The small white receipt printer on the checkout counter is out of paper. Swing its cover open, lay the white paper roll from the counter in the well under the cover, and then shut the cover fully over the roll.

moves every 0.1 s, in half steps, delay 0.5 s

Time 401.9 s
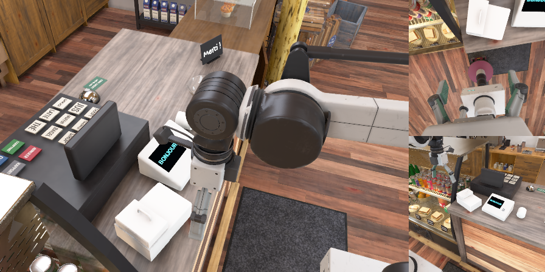C545 R507638347500600500527500596126e628561309

hold
R495506506500492503500
R485518517498482507500
R475530527495470514500
R467536533495462516500
R464540535493458518500
R462540536493458518500
R462542539495458519500
R463540538495458519500
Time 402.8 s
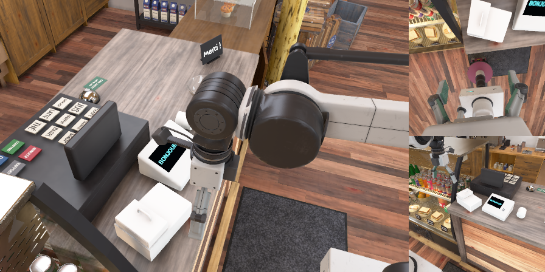C545 R506639348498600499522501598126e628561309

R463540538495456519500
R465540537495456519500
R465540537495456519500
R465540537495458519500
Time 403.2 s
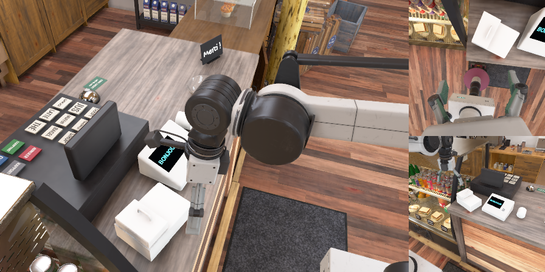C545 R500646354489599493498506600126e623561310

R464540535493458518500
R462540536493458518500
R463540538493458518500
R465540537495456519500
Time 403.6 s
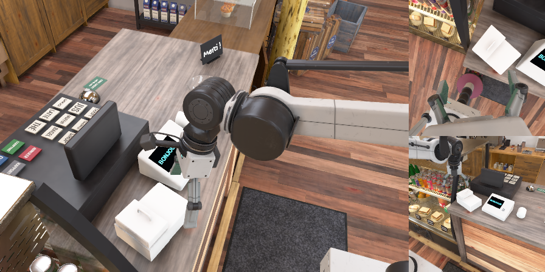C545 R494652359481597487475508596126e616560312

R465540537495456519500
R465540537495456519500
R470538533495462516500
R473530528495468514500
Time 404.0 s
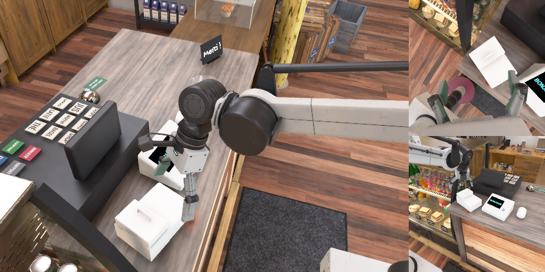C545 R487659366475594477448507585126e607561318

R482522519496478508500
R488512511498486507500
R493508508
R497504502500496503500
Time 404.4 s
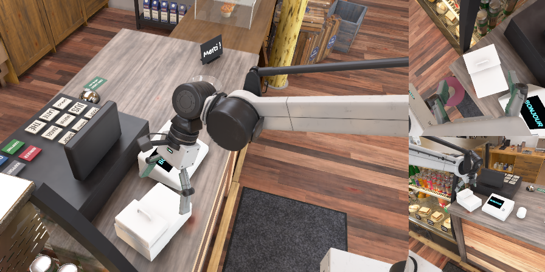C545 R482666372472590467428503569126e596562326

hold
hold
hold
R500502500500500500496
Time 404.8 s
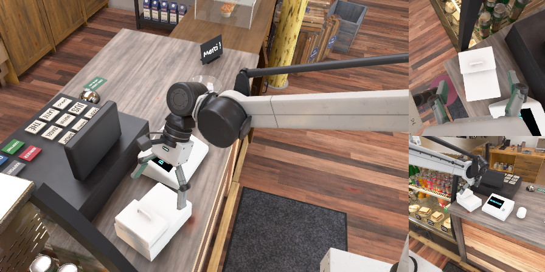C545 R478670376472588461419500559126e589565332

R496518498495500504500
R492536493490500507500
R487552490484500509500
R485560487483498511500
R485556484483498511500
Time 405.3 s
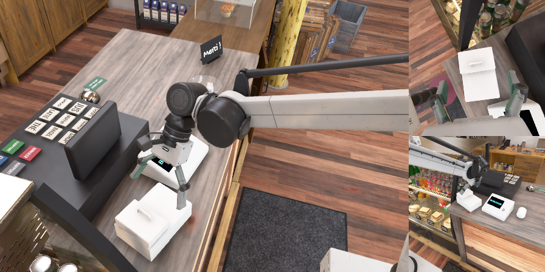C545 R478670376472587461419500558126e588565333

R484550482486500511500
R485540481489500508500
R487532480492500506500
R490522487
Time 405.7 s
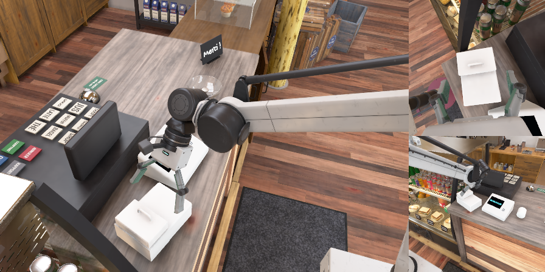C545 R477675375469585457419500558122e586566335

R497512492497500502500
hold
R500500500500500500479
hold
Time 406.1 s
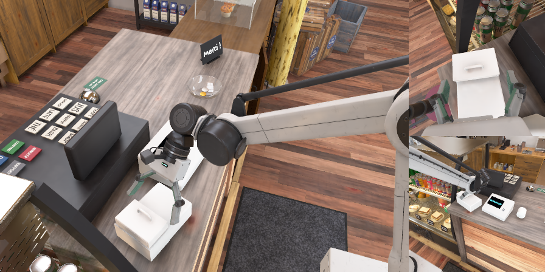C545 R474684372464578449418500558122e580569340

hold
hold
hold
hold
